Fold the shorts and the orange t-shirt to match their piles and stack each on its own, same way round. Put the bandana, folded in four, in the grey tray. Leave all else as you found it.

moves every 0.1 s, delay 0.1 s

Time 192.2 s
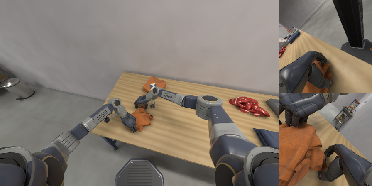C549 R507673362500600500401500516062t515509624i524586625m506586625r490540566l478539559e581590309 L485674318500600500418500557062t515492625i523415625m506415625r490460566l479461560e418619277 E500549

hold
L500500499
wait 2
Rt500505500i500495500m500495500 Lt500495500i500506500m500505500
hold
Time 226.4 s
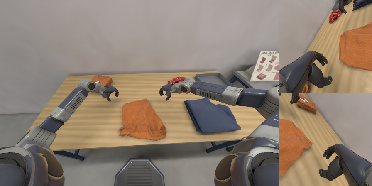C549 R551641366500600500450500587042t515518624i524575625m506575625r490540566l479539559e615559291 L453643364500600499435500424047t515484624i524422626m506422625r490460566l478461559e400604277 E500549

L521514501500516500500
L520516500500516500500
L518517499501515500500
L517519499501515499500
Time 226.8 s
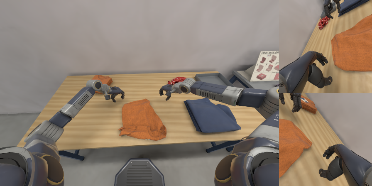C549 R551641366500600500450500587042t515518624i524575625m506575625r490540566l479539559e615559291 L463649365499600499419499442047t515484624i524422626m506422625r490460566l478461559e405604283 E500549

L516520499500515499500e513500514
L514523499500513500500e513500513
L512524499500511500500
L509522498500508500500
